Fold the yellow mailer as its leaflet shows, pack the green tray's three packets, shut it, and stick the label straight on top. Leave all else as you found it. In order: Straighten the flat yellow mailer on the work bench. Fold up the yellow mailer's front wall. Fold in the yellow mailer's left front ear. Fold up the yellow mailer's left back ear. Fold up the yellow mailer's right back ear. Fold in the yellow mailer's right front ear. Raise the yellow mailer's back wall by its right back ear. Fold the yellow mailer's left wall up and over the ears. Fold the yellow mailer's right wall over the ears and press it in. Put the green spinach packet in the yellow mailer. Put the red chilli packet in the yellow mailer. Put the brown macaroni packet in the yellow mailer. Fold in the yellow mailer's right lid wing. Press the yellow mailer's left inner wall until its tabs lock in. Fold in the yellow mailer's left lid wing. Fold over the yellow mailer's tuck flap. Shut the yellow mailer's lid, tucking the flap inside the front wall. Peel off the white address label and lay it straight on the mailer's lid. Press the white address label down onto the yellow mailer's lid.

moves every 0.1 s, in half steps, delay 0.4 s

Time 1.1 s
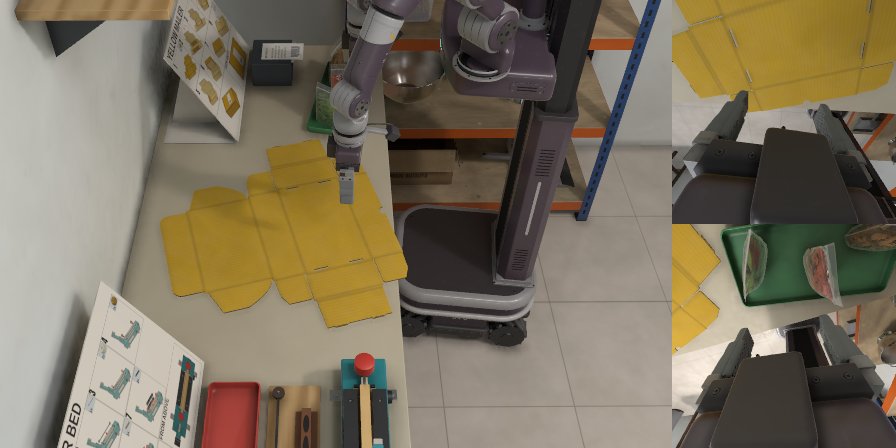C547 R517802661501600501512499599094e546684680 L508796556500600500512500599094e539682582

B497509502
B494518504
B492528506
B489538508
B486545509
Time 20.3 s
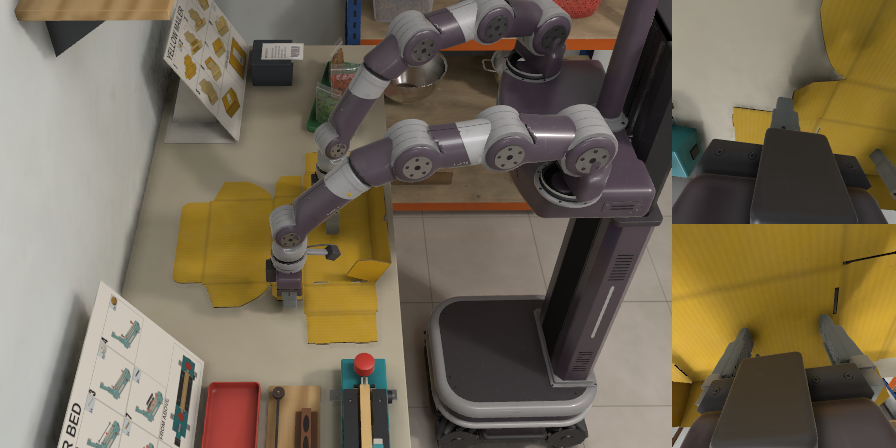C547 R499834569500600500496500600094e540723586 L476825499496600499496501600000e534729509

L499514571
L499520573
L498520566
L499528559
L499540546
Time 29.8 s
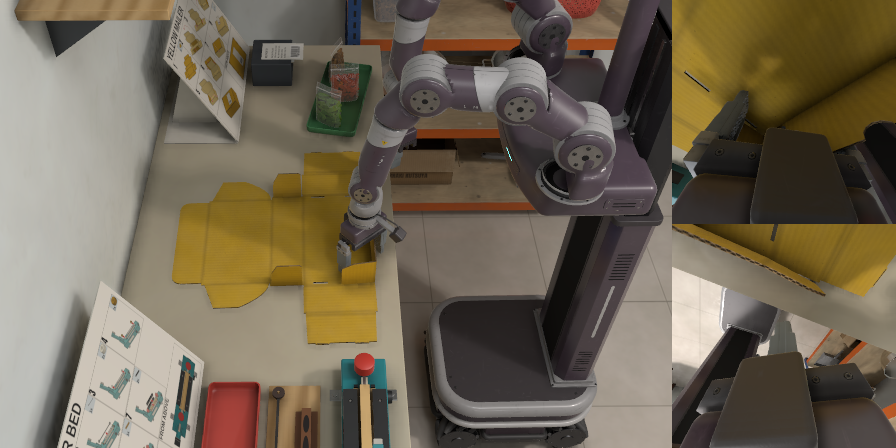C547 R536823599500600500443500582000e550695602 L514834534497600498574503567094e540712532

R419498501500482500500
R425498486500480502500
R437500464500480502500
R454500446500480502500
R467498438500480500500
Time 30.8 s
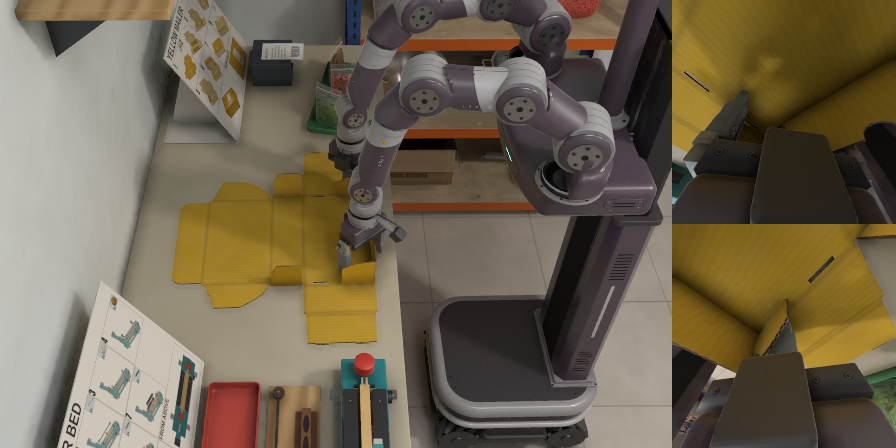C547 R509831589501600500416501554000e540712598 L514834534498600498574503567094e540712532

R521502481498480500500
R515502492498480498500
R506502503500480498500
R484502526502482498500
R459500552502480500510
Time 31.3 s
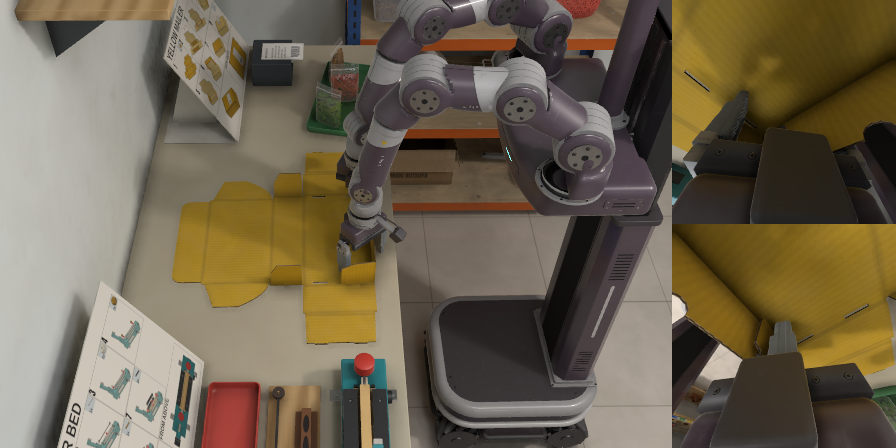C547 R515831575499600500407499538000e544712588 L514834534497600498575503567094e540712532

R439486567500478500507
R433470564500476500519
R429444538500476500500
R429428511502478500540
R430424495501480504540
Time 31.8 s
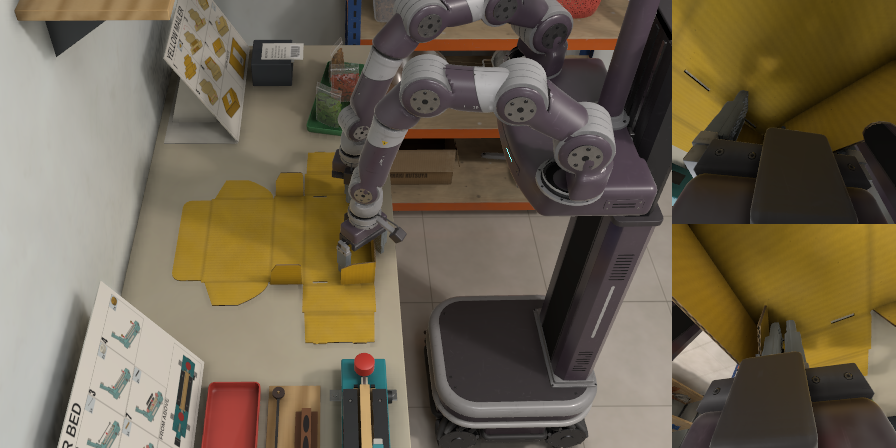C547 R510831581500600500402500520009e542713591 L514834534497600498575503566094e540712532

R429434491501482506539
R418460491500490510500
R412490494500496512509
R420516496500500512500
R438534496500500510500
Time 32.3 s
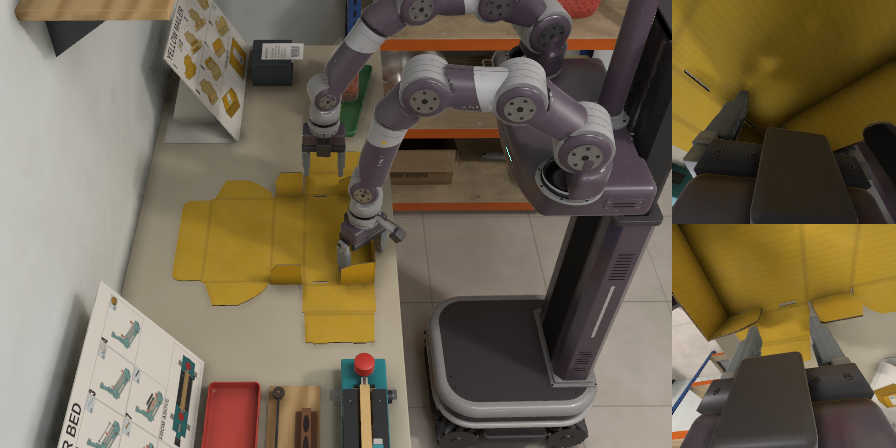C547 R493815587499600500400499499082e540708599 L514834534498600498575503566094e540712532

R466548499
R488554500
R498558502
R500554500
R500536500
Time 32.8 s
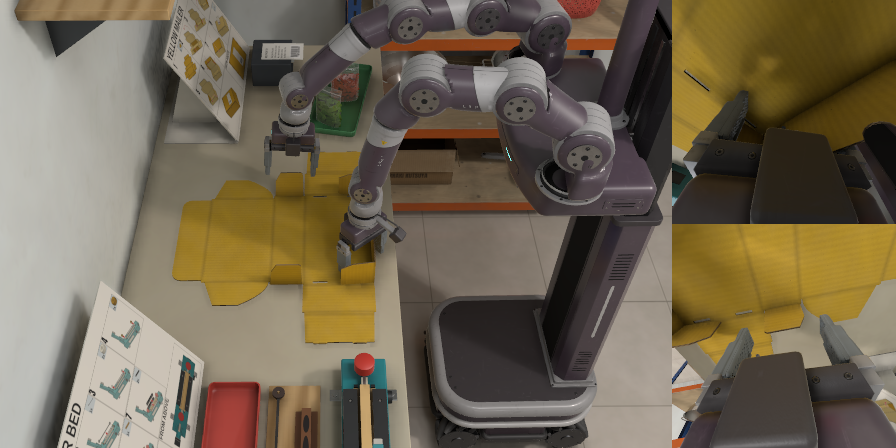C547 R474816586491600500401491496094e535719599 L514834534498600498575503566094e540712532

hold
hold
hold
hold
hold
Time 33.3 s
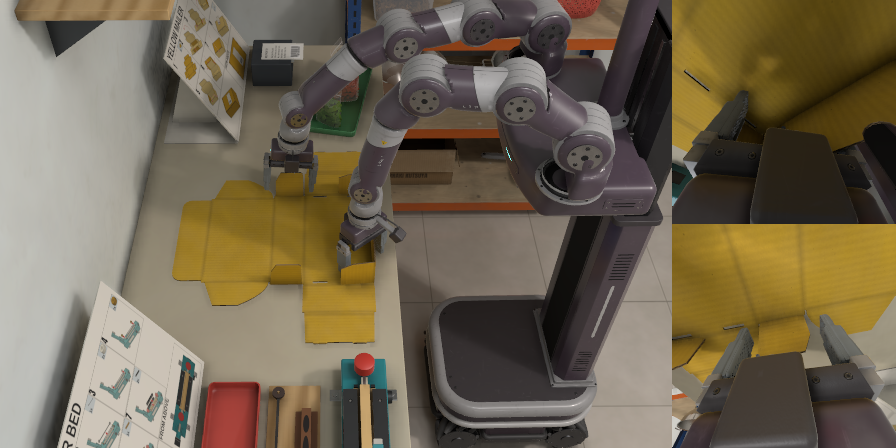C547 R473828587490599500401490496094e534731599 L514834534498600498575503566094e540712532

R496502497
hold
R496502497
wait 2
R516498502500504500486
R532496505
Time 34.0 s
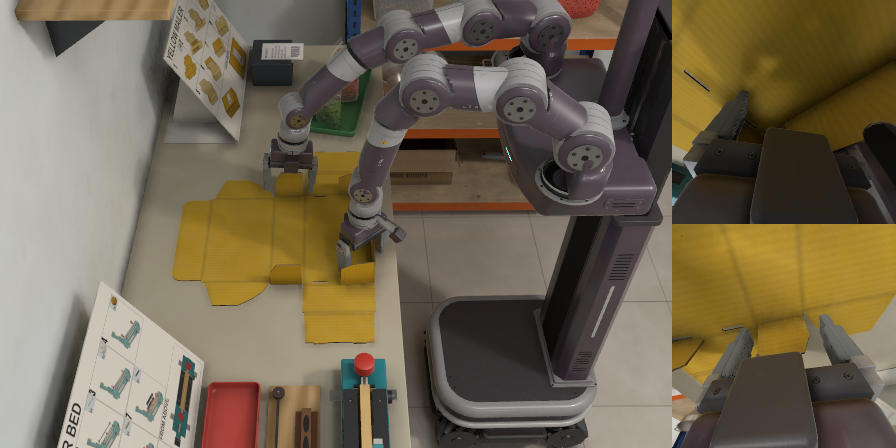C547 R473828586490599500401490496094e534731599 L514834534498600498575503566094e540712532

R530486505500502500500
R524480502
R526476500499500492500
R530474501500500486493
R534474501501500482500
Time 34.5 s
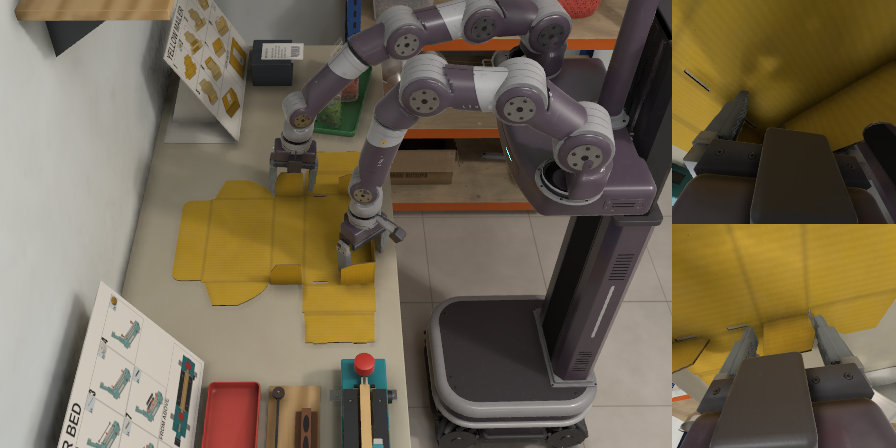C547 R476828587489599500401489498080e534727599 L514834534498600498575503566094e540712532

R538478502501500480492
R540484500501500482500
R542492501500500484497
R546498501500500486500
R550502502502500486497
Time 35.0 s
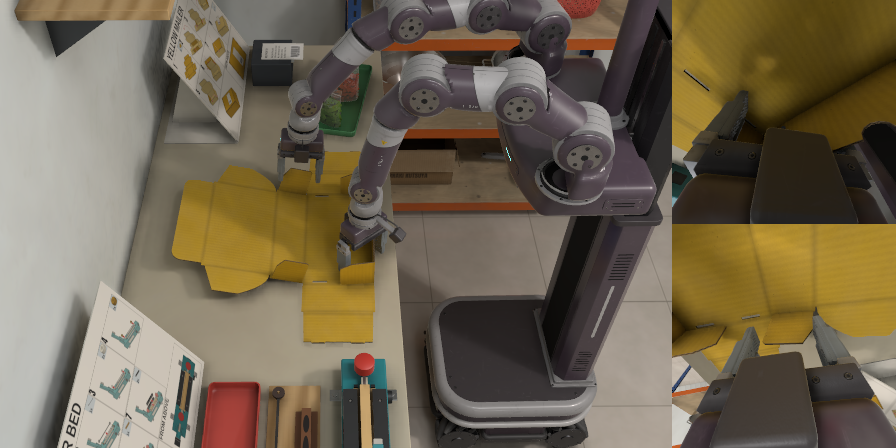C547 R480820587493600500400493498076e536718599 L514834534498600498576503565094e540712532

R552508502502500488500
R550516502502500488494
R546526501500500490500
R540532502499500494496
R536540504500500498500
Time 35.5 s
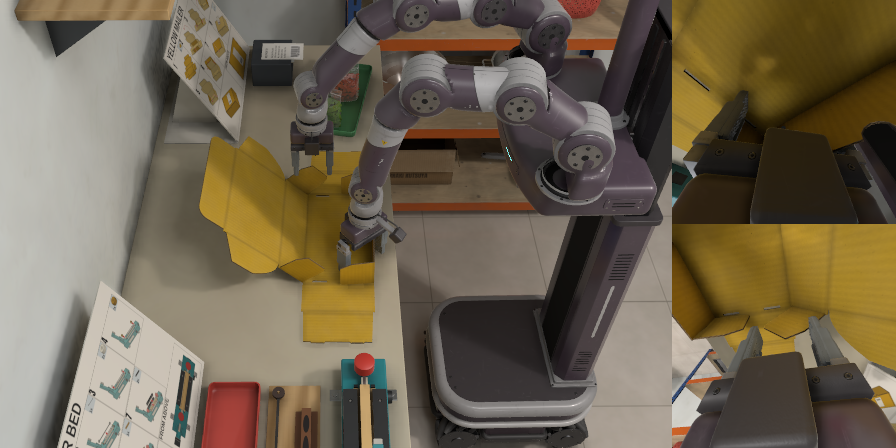C547 R489815587501600500400501498066e538711599 L514834534498600498576503565094e540712532

R528542502502500502500
R516538502
hold
R502528502
hold
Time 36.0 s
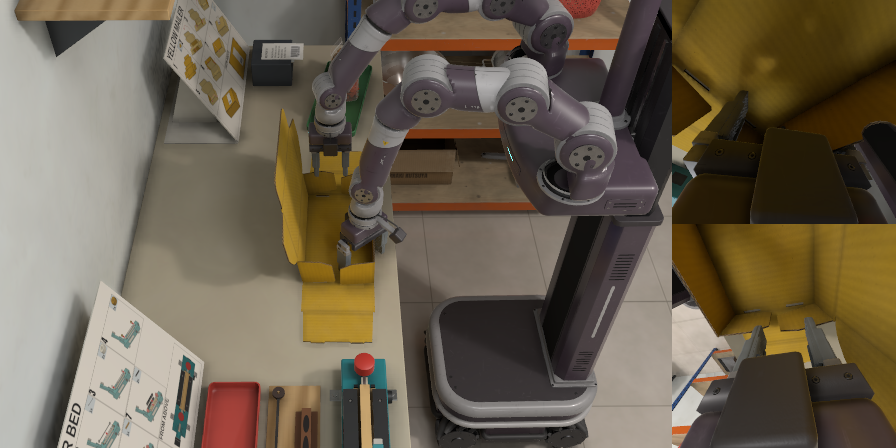C547 R499816587501600500400501498055e541706599 L514834534497600499576503565094e540712532

L502518500
R502520502 L502510500
R502514502 L502502500503494494500
R502512502 L504490501503498494500
L506474499503504494500
L510440500503504496500
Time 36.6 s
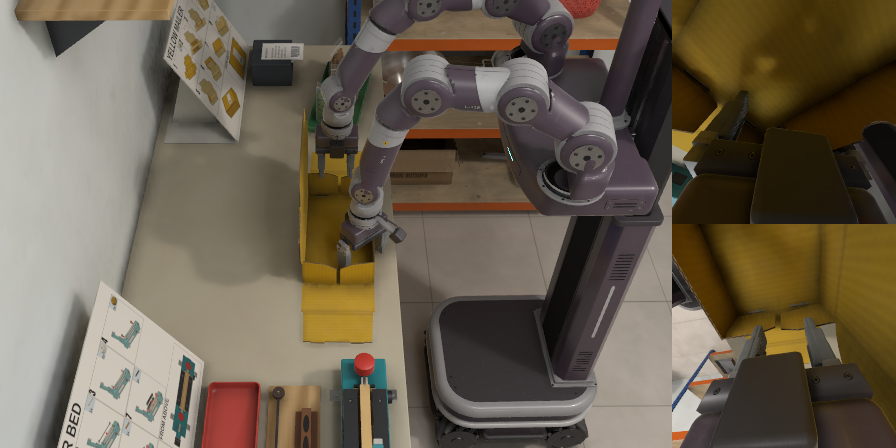C547 R501818587498600500400498498054e542705598 L514834534497600499576503565094e540712532

L514414500502500498497
L511400496
L504406486500494498480
L496436461500480498500
L488472433500468498480
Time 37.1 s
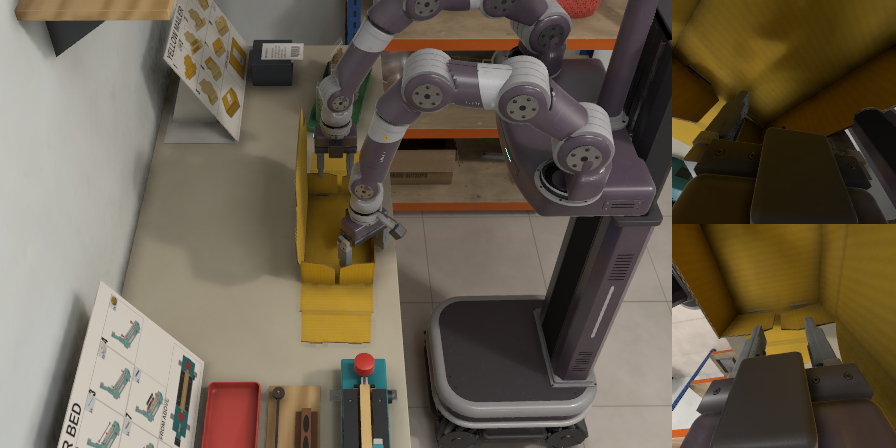C547 R501817587500600500400500498055e542705598 L515828534499600499578501563094e542706531

L484494419500464498500
L485500417498464498481
L485504417498464500500
L483506416498464500486
L478512418498462500500
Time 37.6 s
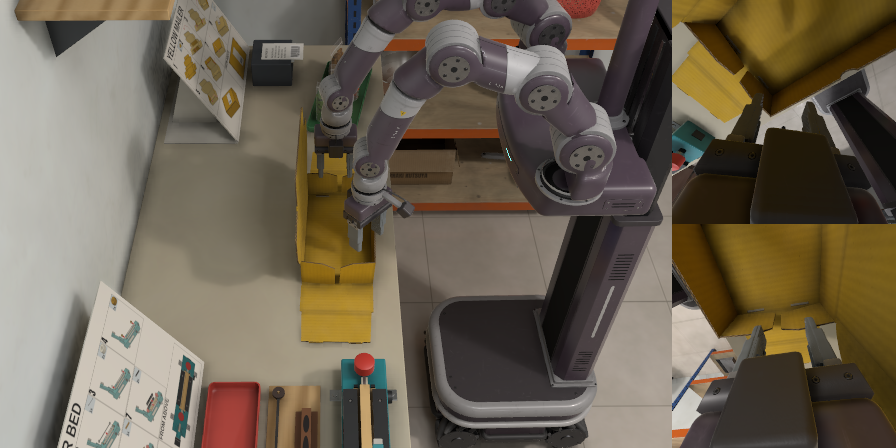C547 R501817587500600500400500498056e542705598 L515809526499600501569500573051e549691525

L476522417498462500492
L471532416498464502500
L467540416498464502497
L465546416498464500500
L464550417498466500495
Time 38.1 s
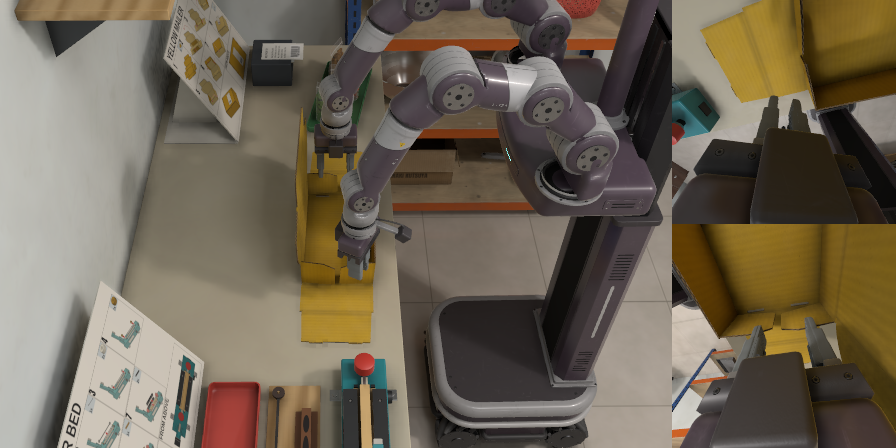C547 R501817587500600500400500499056e542705598 L511810504500600501542499591018e547694511

L472566433498472502500
L479576454498480502500
L489560478498488502500
L497534493
L500518502
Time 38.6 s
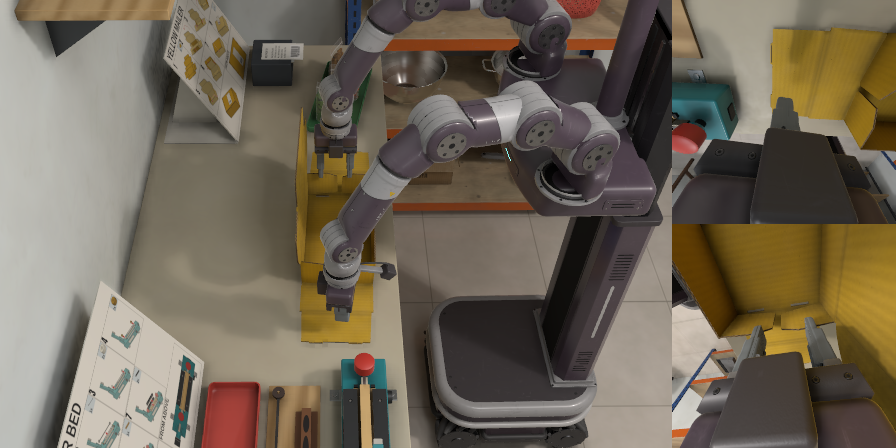C547 R501817587500600500400500499055e542705598 L502821482501600501511499599000e543710497

L500510502
L500506502
hold
hold
L498502510
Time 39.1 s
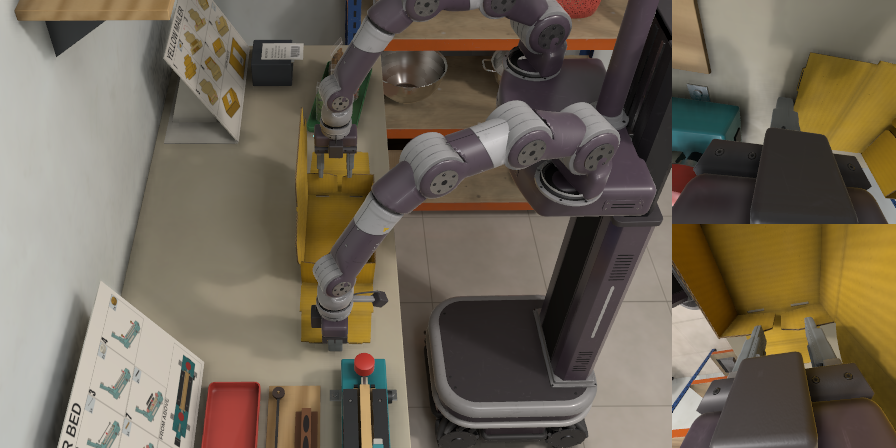C547 R501817587500600500400500499055e542705598 L499834476500600501501499600000e541723493

L495498519500502500500
L495496519
L498494514
L500488510
L502482510
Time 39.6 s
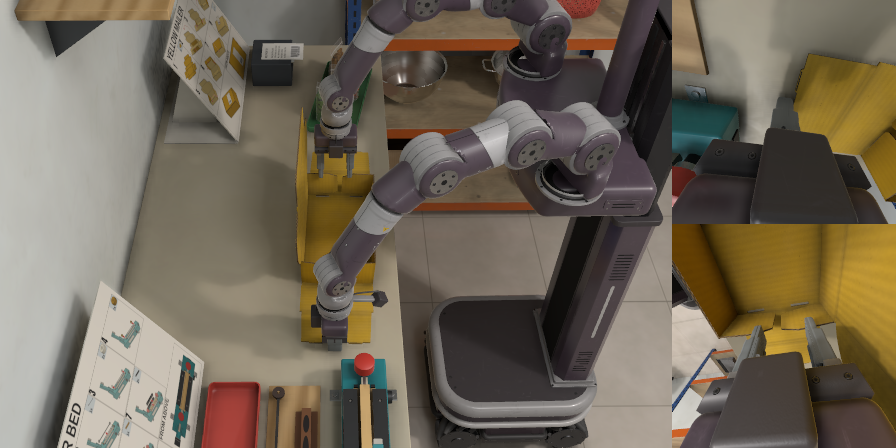C547 R501817587500600500400500499055e542705598 L499834477500600500501500600000e540723494

L502468514
L501456518502500498500
L500446524512500498500
L501448535522500499500
L502458541531500499500
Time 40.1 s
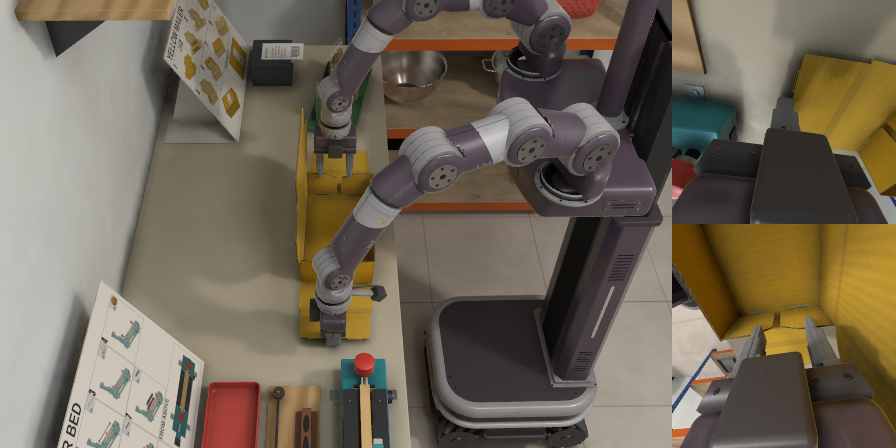C547 R501817587500600500400500499055e542705598 L499831479500600500502500600000e540721495

L503474547535500499500
L500490549536500500500
L500504549535500499500
L502514541526500500500
L501522531518500501500
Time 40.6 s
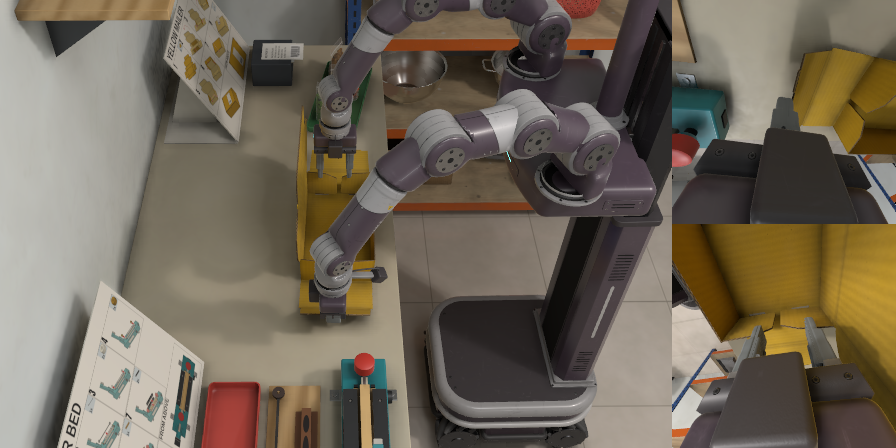C547 R501817587500600500400500499055e542705598 L499819486500599515502485599000e542712495

L501534516
L502536510
L503504517496500499500
L502462529492498499500
L501440543488500500500
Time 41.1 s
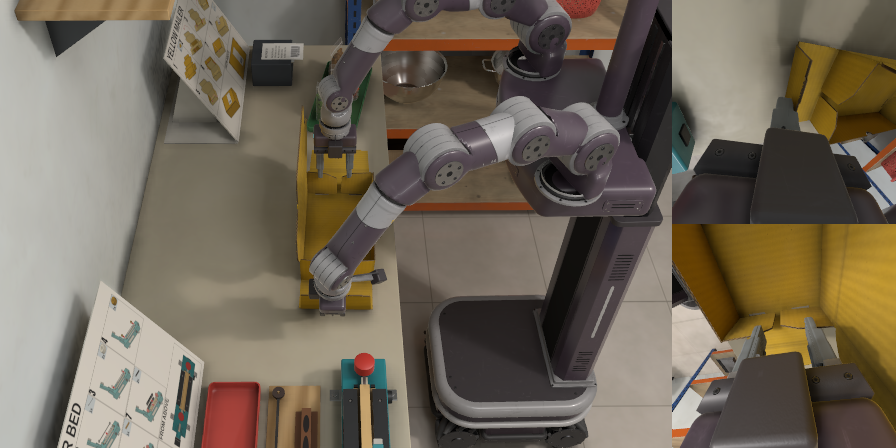C547 R501817587500600500400500499055e542705598 L499822495500593537502463593000e542717492

L502442555488500500500
L502456567490500500500
L501470573494500499540
L502484551496500499540
L501496522498500500540
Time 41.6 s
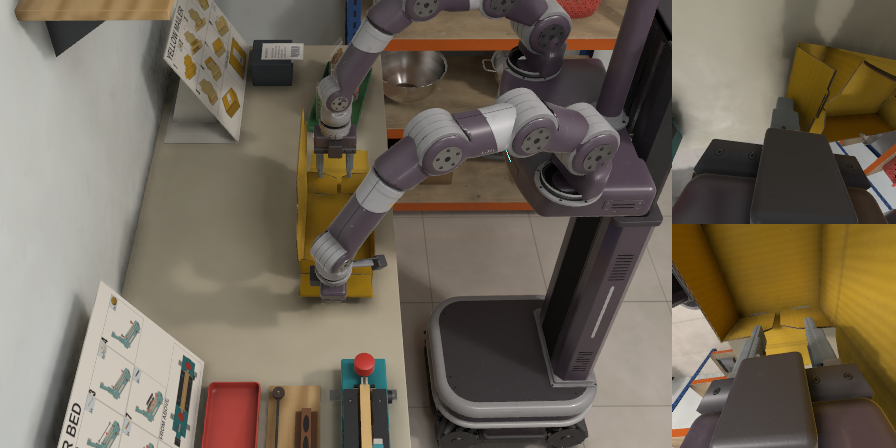C547 R501817587500600500400500499056e542705598 L499818501500595531502469595000e542713497

L499500504500500500536
hold
hold
L502502502502500500500
L502512502514500500500
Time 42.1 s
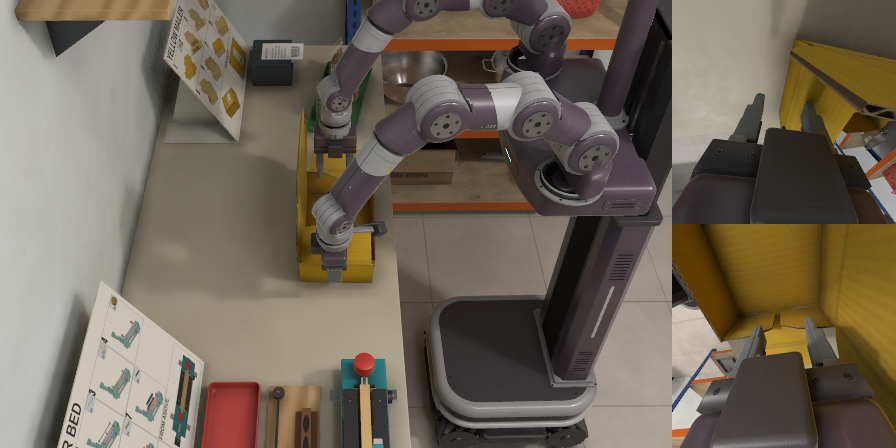C547 R501817587500600500400500498055e542705598 L499812512500596527501473596067e543704507

L501522504524500500489
L501522516524500504500
L502516529515500508488
L502514541504500513500
L501516545496500514495
